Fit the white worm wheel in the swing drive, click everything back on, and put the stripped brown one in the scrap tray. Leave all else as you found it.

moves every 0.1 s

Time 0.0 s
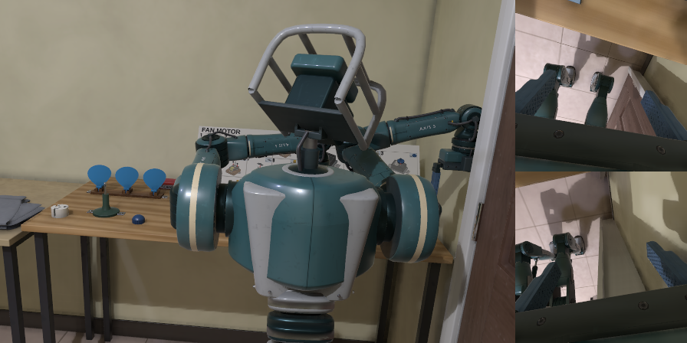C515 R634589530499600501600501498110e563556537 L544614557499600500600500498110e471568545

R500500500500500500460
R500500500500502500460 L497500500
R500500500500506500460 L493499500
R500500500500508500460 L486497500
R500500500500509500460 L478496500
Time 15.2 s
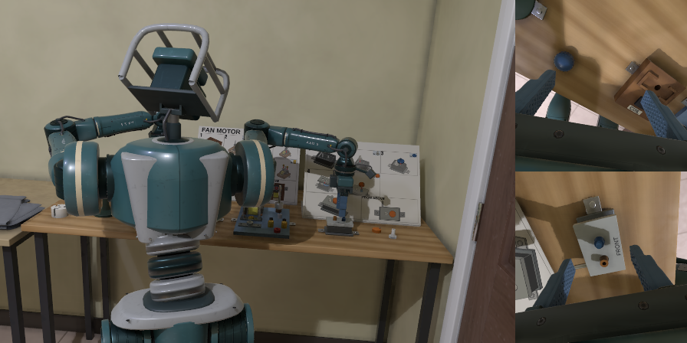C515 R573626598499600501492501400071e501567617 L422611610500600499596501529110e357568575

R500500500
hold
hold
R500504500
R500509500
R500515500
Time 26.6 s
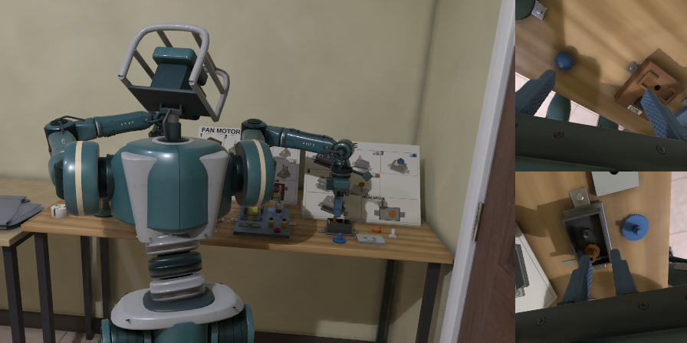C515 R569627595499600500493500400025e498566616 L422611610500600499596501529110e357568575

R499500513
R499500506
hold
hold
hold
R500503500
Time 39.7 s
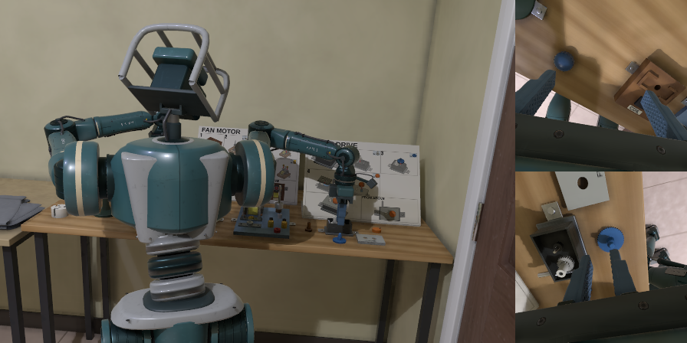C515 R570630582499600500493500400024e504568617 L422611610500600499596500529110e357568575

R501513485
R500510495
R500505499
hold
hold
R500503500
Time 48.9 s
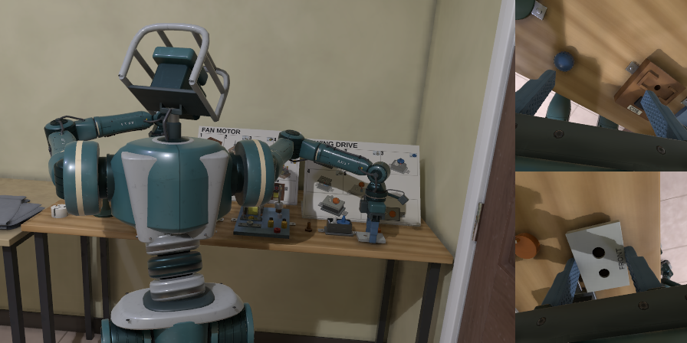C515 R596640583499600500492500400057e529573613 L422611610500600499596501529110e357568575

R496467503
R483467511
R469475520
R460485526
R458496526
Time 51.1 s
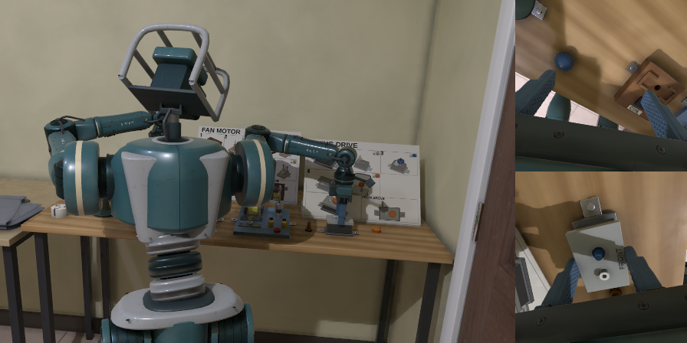C515 R573633597499600500492500400057e501571617 L422611610500600499596500529110e357568575

R500504500
hold
R500501500
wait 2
R500503500
R500507500
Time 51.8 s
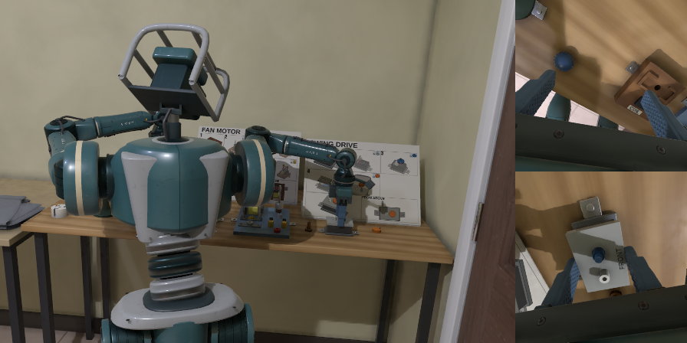C515 R573635597499600500492500400057e501572617 L422611610500600499596500529110e357568575

R500510500
R500513500
R500513500
hold
R500509500
R500506500
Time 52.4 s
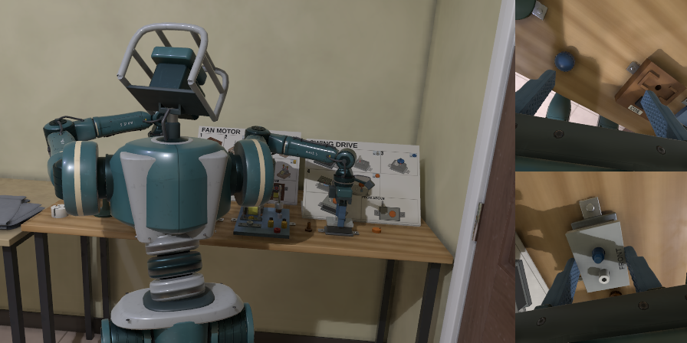C515 R573635597499600500492500400057e501572617 L422611610500600500596500529110e357568575

R500502500
R500499500
R500498500
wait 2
R500500500
hold
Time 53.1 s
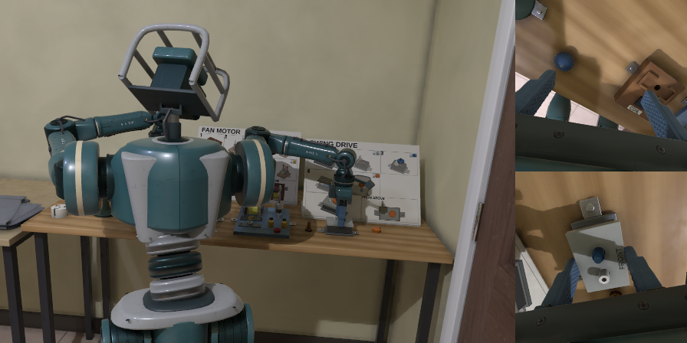C515 R573635597499600500492500400057e501572617 L422611610500600499596500529110e357568575

hold
hold
R500500500500500500514
hold
hold
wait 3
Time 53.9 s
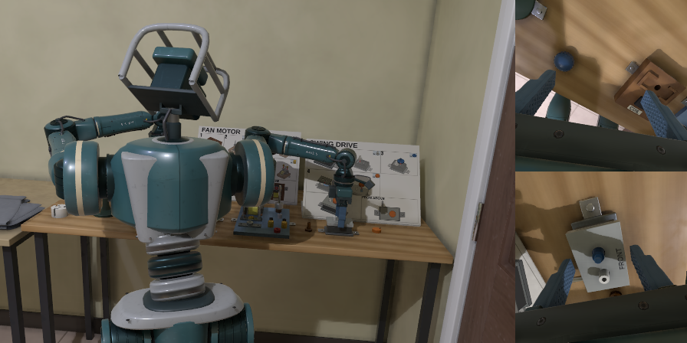C515 R573635597499600500492500400071e501572617 L422611610500600499596501529110e357568575

R500494500
R501487500500500500472
R506481501
R515479503
R529489505
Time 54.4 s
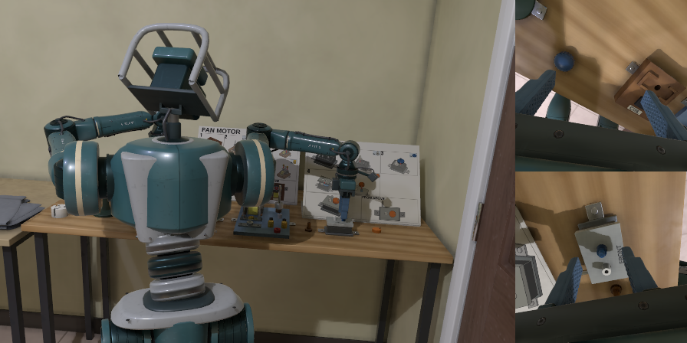C515 R576627598499600500492500400047e504569617 L422611610500600499596500529110e357568575

R542504507
R547514508
R545518508
R539517507
R532514505
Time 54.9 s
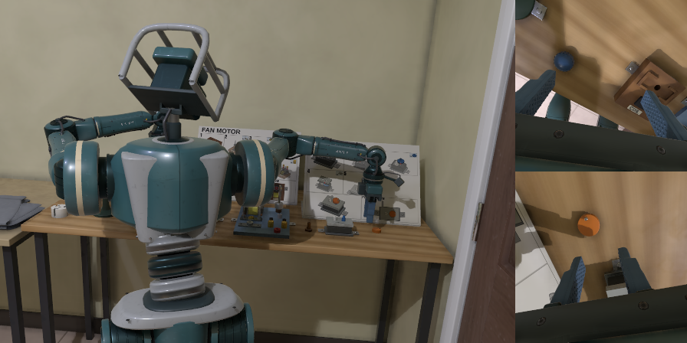C515 R599633602498600500492500400043e526573614 L422611610500600500596500529110e357568575

R523510504
R514506503
R506503502
hold
hold
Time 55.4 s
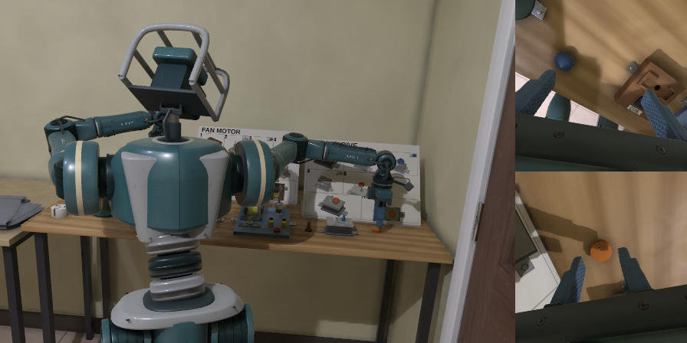C515 R606636603499600500492500400043e532575612 L422611610500600499596500529110e357568575

R500503500
R501507500
R501511500
R500513500
R500512500e500502500
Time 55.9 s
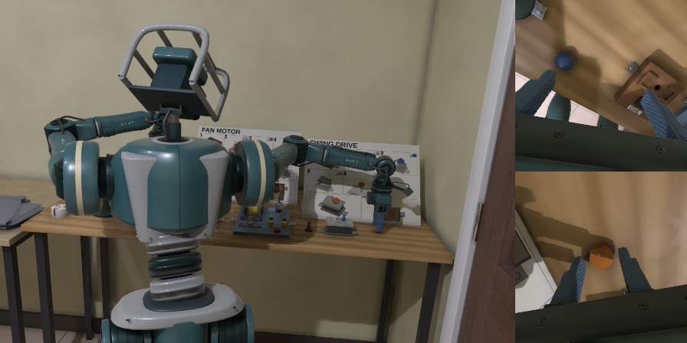C515 R606641603499600500492500400043e533577611 L422611610500600499596500529110e357568575

R500508500
R500504500
hold
R500500500500500500460
R500500500500500500460
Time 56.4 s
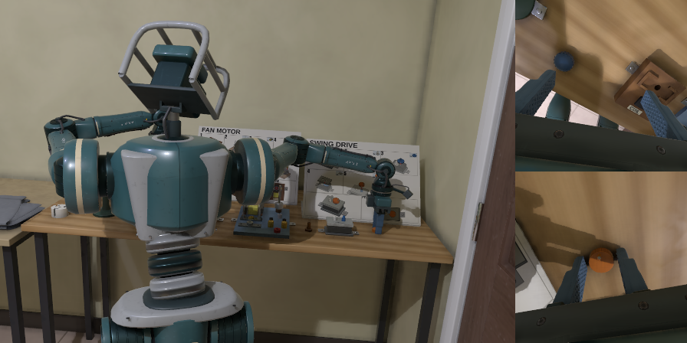C515 R606643603499600500492500400035e533578611 L422611610500600499596501529110e356567575

R500500500500500500461
hold
hold
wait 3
R499495500
R497489500
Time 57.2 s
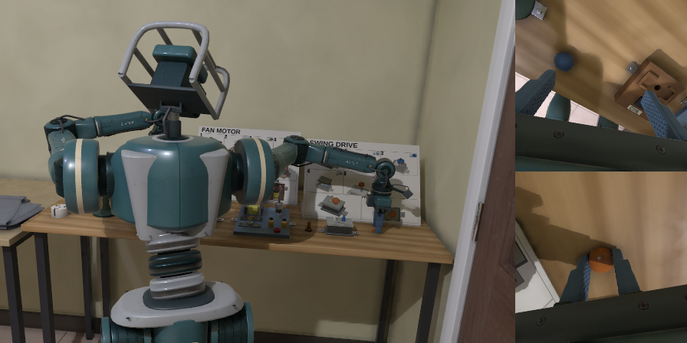C515 R606642603499600500492500400029e533577611 L422611610500600499596501529110e356567575

R488484498
R477481495
R468478493
R461477492
R459478492
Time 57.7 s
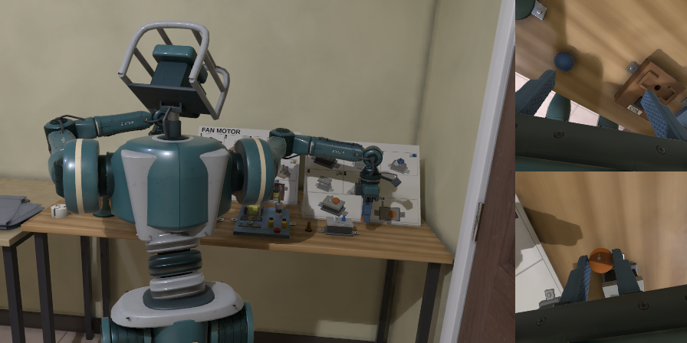C515 R593631600500600501492501400029e519572616 L422611610500600499596501529110e356567575

R459480492
R465487493e469490502
R473495494
R485502496
R495506499
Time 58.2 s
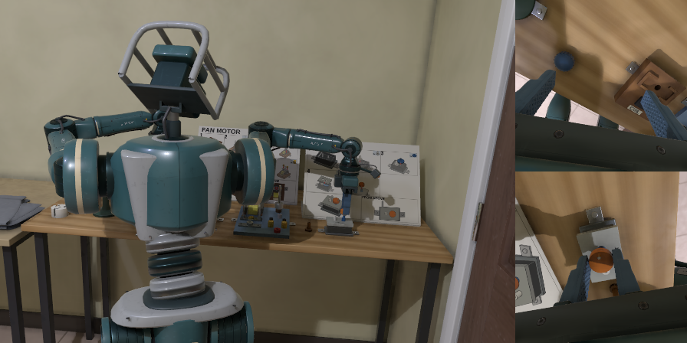C515 R576626597500600500492500400029e504568617 L422611610500600499596501529110e356567575

R500505500
hold
R500500500
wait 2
R500501500
R501502500
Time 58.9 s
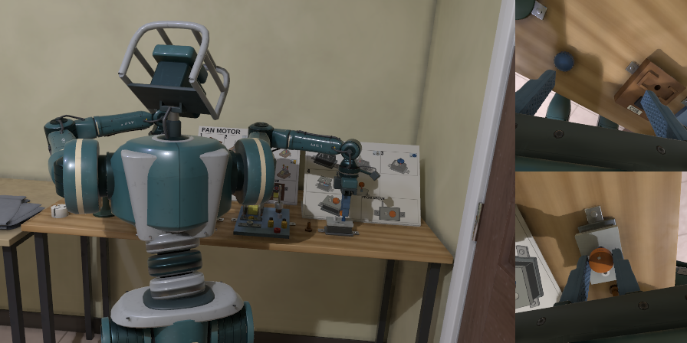C515 R576627597499600500492500400029e504569617 L422611610500600499596500529110e356567575

R501503500
R500504500
R500505500
R500500500
hold
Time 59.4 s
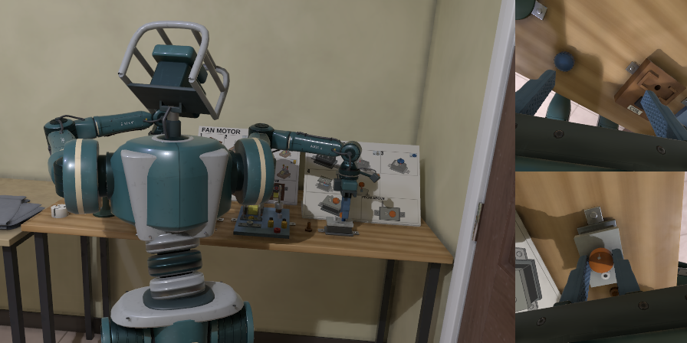C515 R576628597499600500492500400029e504570617 L422611610500600499596501529110e356567575

hold
hold
hold
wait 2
R500499500
R500498500
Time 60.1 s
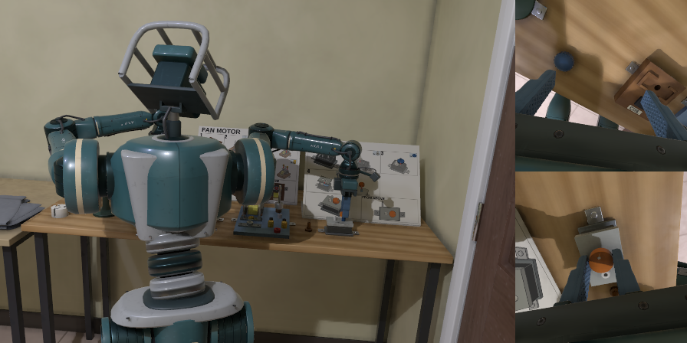C515 R576628597499600500492500400029e504569617 L422611610500600499596500529110e356567575

hold
R500501500
R500503500
R500504500
R500504500
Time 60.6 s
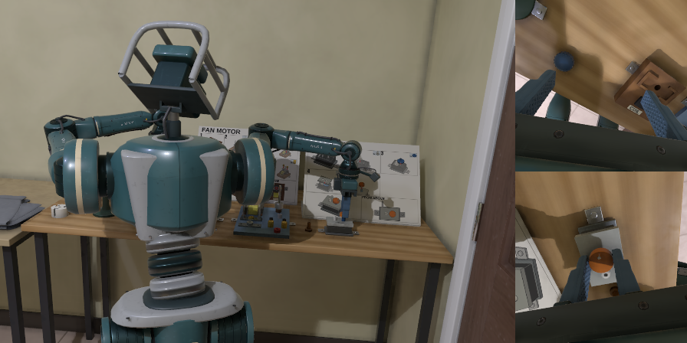C515 R576628597499600500493500400029e504570617 L422611610500600499596500529110e356567575

R501504500
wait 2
R500500500
hold
R500501500
R500504500
R500507500
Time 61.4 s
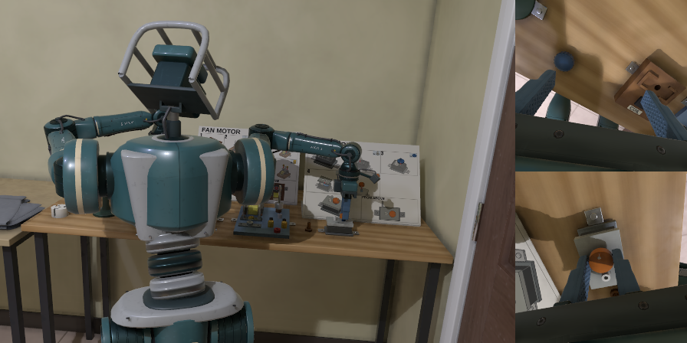C515 R576629597499600500492500400029e505570617 L422611610500600499596500529110e356567575

R500510500
R500513500
R500513500
R500512500
R500508500
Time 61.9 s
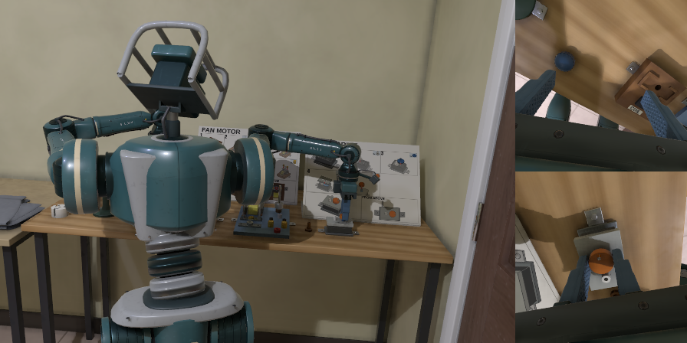C515 R576630597500600501492501400029e505571617 L422611610500600500596500529110e356567575

R500503500
R500499500
R500496500
R500495500
hold
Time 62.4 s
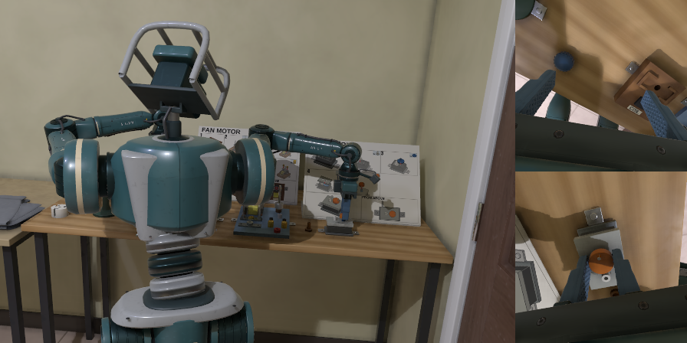C515 R576630597499600500492500400029e504571617 L422611610500600499596501529110e356567575

hold
R500500500
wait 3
R500499500500500500514
hold
hold
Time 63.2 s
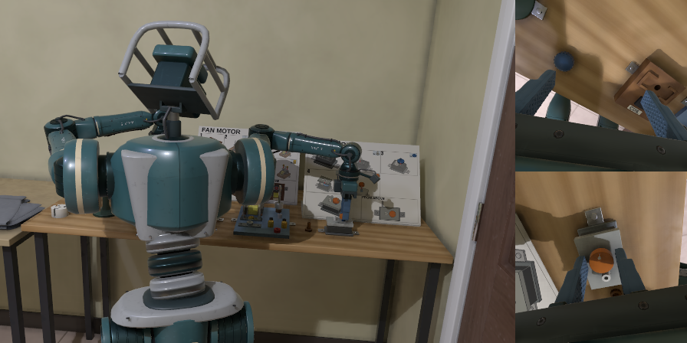C515 R576630597499600500492500400040e504571617 L422611610500600499596500529110e356567575

hold
hold
hold
R499494500
R497487500500500500481
R486486500
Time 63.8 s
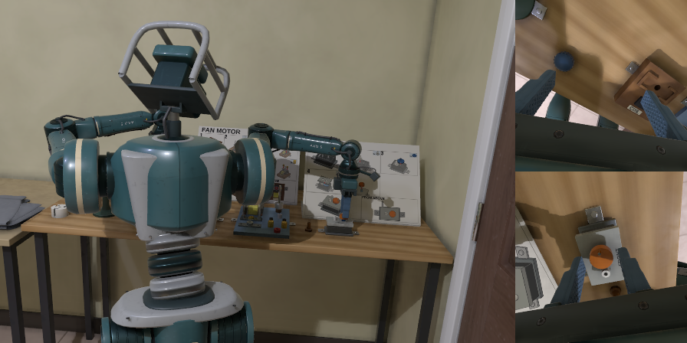C515 R576627597499600500493500400040e504569617 L422611610500600499596501529110e356567575

R473491501
R461503502
R455514502
R457518501
R465516501500500501500
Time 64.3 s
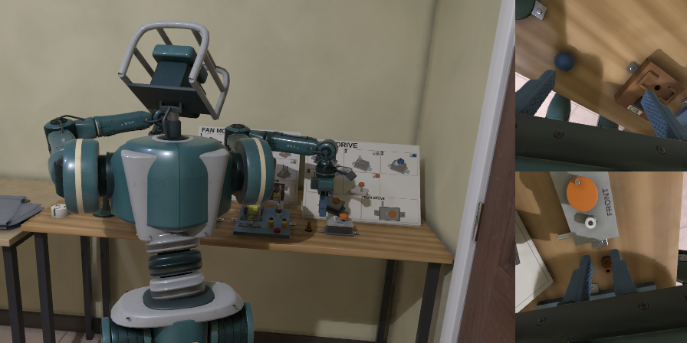C515 R555629598500600500493500400024e483572615 L422611610500600499596501529110e356567575

R475512501
R485506501
R493503500
hold
hold
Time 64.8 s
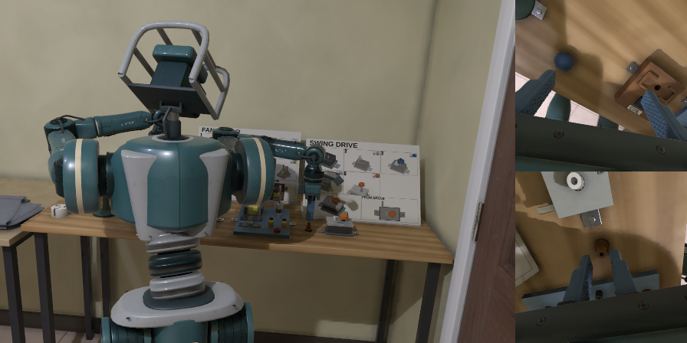C515 R548633598499600500492500400024e475574612 L422611610500600499596501529110e356567575

hold
R500503500
R500506500
R500511500
R500514499
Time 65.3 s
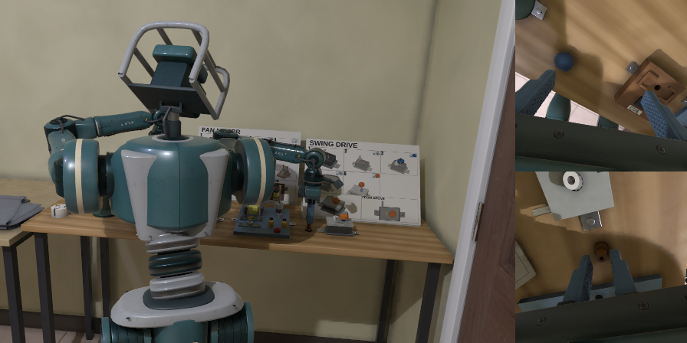C515 R548637598499600500493500400024e475575613 L422611610500600499596500529110e356567575

R500512499
R500507500
R500503500
hold
hold
R500500500500500500476
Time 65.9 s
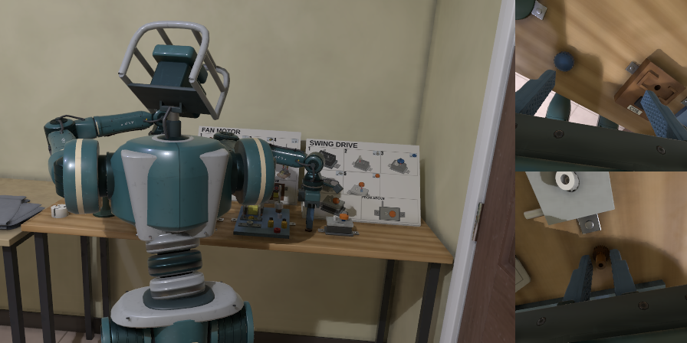C515 R548639598499600500493500400024e475577613 L422611610500600499596500529110e356567575

hold
hold
hold
hold
hold
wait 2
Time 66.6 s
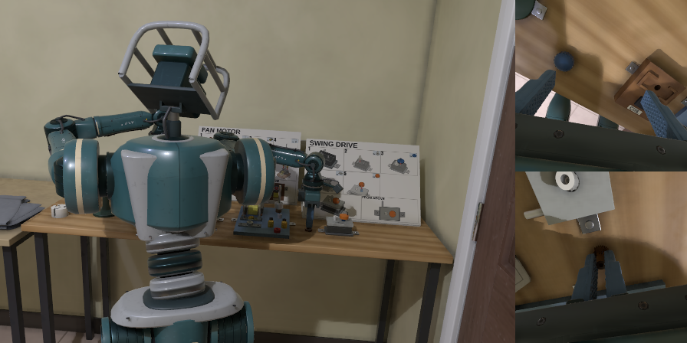C515 R548639598499600500493500400011e475577613 L422611610500600499596500529110e356567575

R500494501
R499488504
R494481513
R490475523500498500500
R487470532
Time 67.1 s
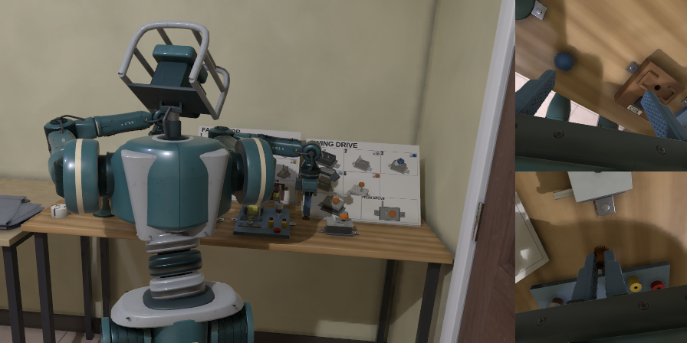C515 R545629606499600500494500400011e471573611 L422611610500600499596501529110e356567575

R484468538500498500500
R484468539501497500500e487483491
R483467540501497500500e491483492
R483469540500497500500e494487494
R483472541500497500500e497489496
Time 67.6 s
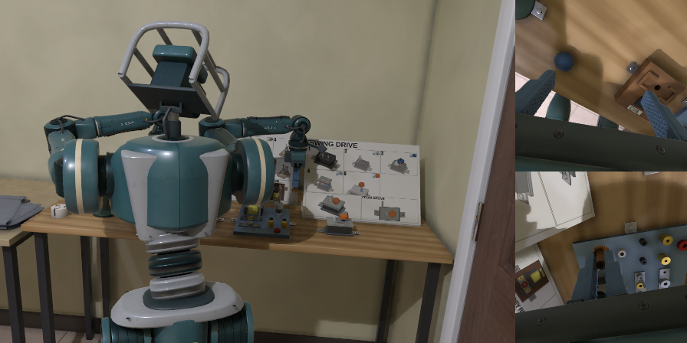C515 R535612627499600500499500400011e465565607 L422611610500600499596501529110e356567575

R483479540501497500500e500492498
R485488535e502496500
R490494526501499501500
R494497516
R497499507501499500500
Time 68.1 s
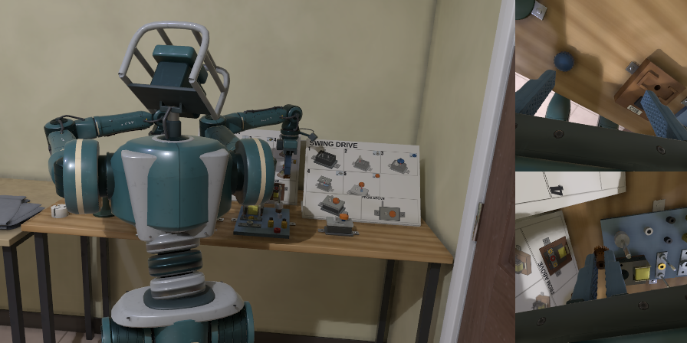C515 R530606642499600500502500400011e465562606 L422611610500600499596501529110e356567575

hold
R500500500
hold
hold
B503504506
B509510518
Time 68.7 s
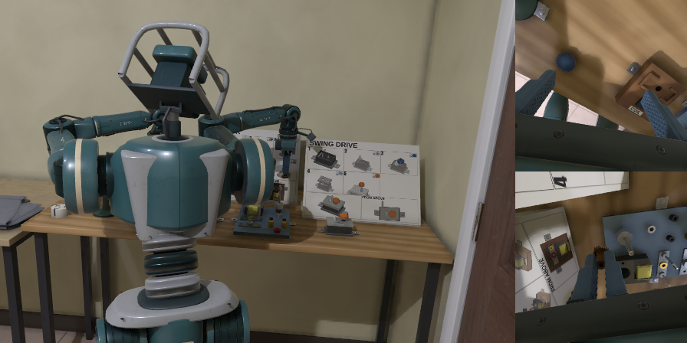C515 R527607643499600501504501400011e464562607 L420610610499600500595501530110e355567575

B515517530
B520523541
B524529549
B527532555
B528534559
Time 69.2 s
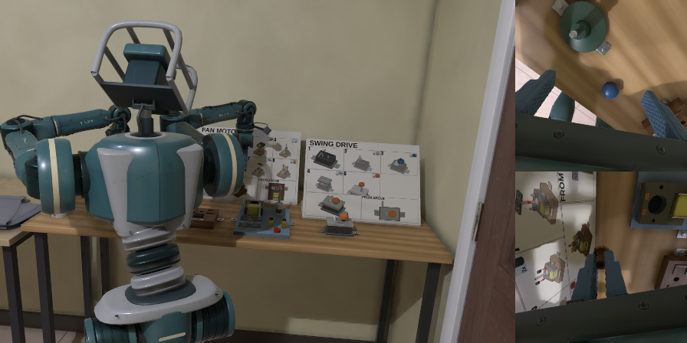C515 R483606662499600500522501402011e432562614 L384611610500600499589500546110e330567565

B527534559
B527533557
B525530552
B521526544
B516520535
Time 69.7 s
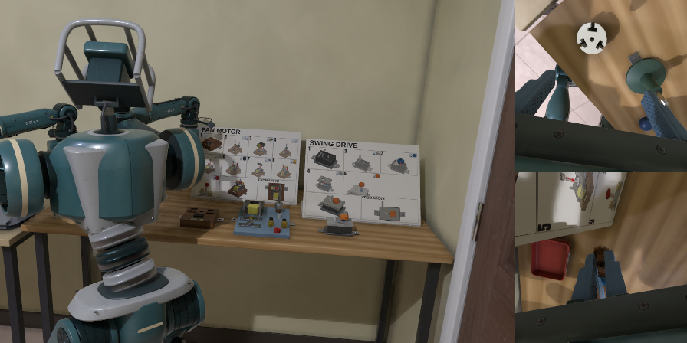C515 R432606673499600500541501409011e389563615 L345611602500600499578500563110e300567546

B512514525
B506507512
hold
hold
hold
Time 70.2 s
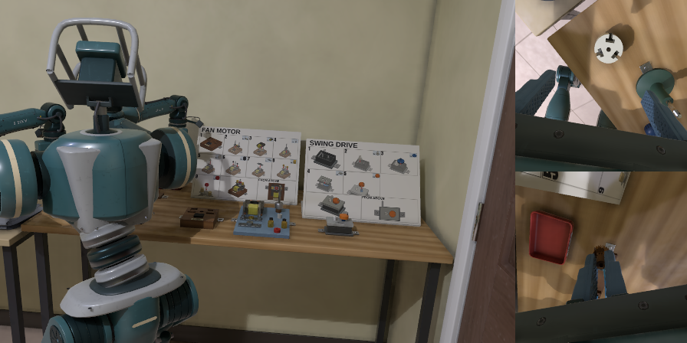C515 R425606673499600500544501410011e380562614 L340611600500600499576500566110e294567541

hold
hold
hold
R499503503
R497506507
R494512514501500499500
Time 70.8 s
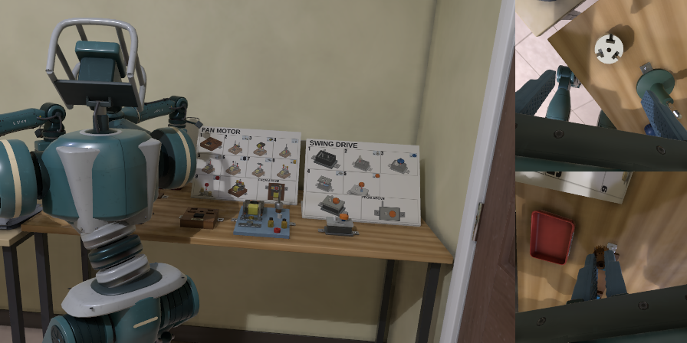C515 R424608675499600500544501410011e381563615 L340611600500600499575500566110e294567541

R491517520502500498500
R488523526502500498500
R486527531503500498500
R485529533503500498500
R485528532503500498500
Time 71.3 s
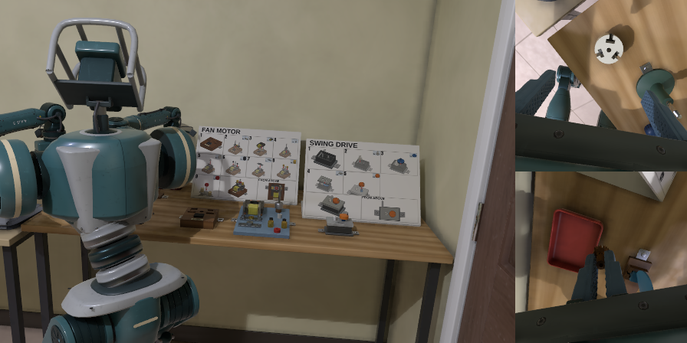C515 R417621690503600504544502410011e383572620 L340611600500600499575500566110e294567541

R487524528503500498500
R490520522503500498500e507509508
R494514514
R496509507
R499504503
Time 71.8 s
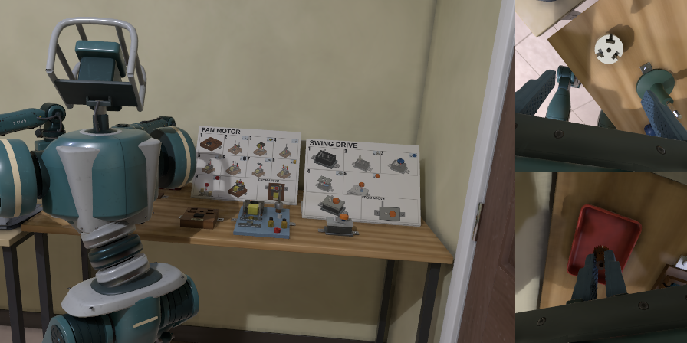C515 R412631700506600507544504410011e387577625 L340611600500600499575500566110e294567541

hold
hold
hold
hold
R500504500
R500509500
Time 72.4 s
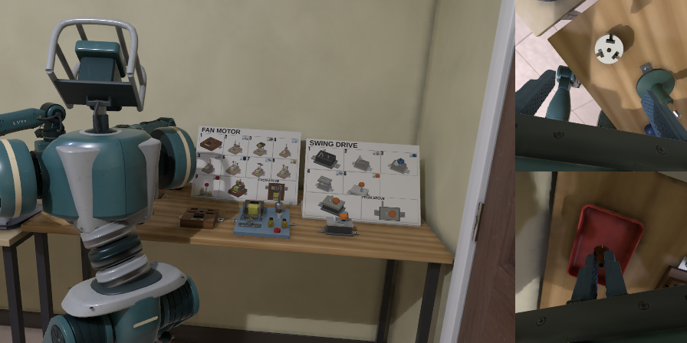C515 R412632700506600507544504410011e387578625 L340611600500600499575500566110e294567541

R500514500
R500516500
R500512500
R500507499
R500504499
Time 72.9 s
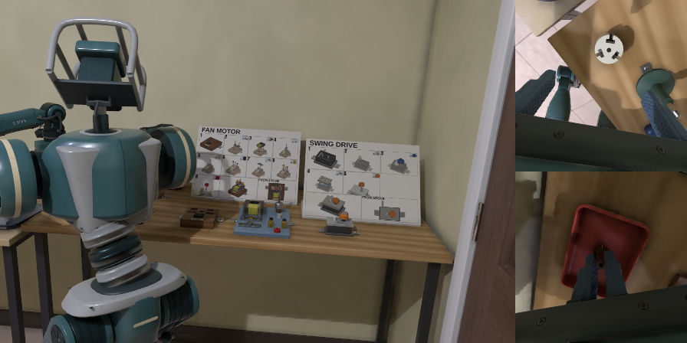C515 R412638700506600507544504410011e387581625 L340611600500600499575500566110e294567541

hold
hold
R499501500500500500513
hold
hold
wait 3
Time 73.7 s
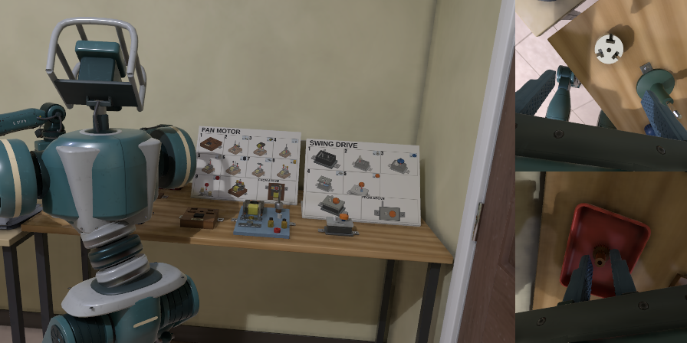C515 R412638700506600507544504410024e387582624 L340611600500600499575500566110e294567541

R500495500
R500490500
R500482499
R500474497
R502466491
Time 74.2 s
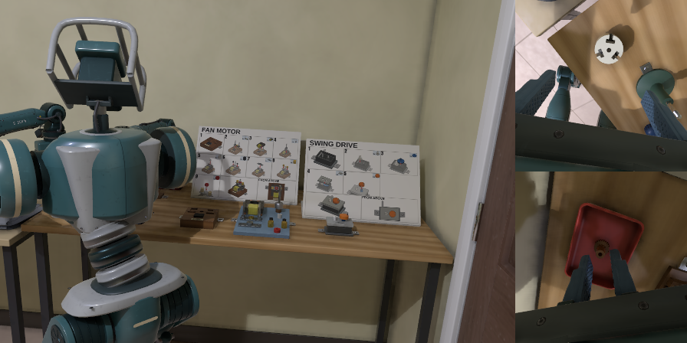C515 R412631700506600507544504410024e386578624 L340611600500600499575501566110e294567541

R504463485e492479490
R504467485e493480490
R504473486
R503482490
R502489494
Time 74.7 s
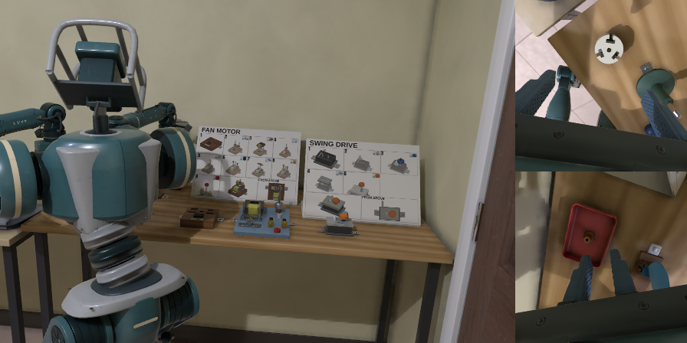C515 R414615692506600508544504410024e383569619 L340611600500600499575500566110e294567541

hold
R500499499
R500500500
hold
hold
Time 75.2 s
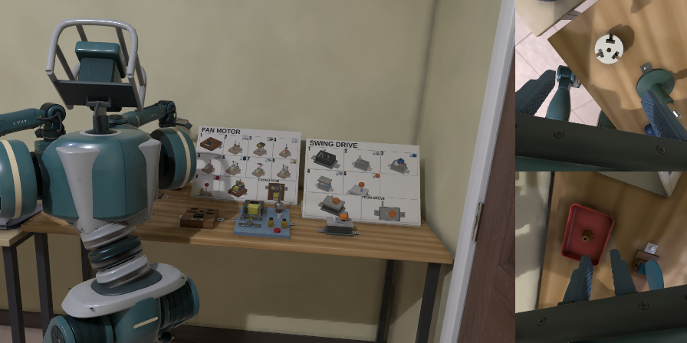C515 R414613692506600507544504410024e383569619 L340611600500600499575500566110e294567541

hold
hold
hold
hold
hold
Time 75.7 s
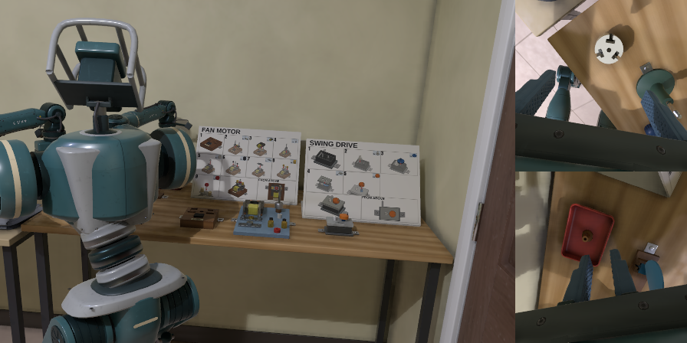C515 R414613692506600507544504410024e383569619 L340611600500600499575500566110e294567541

done
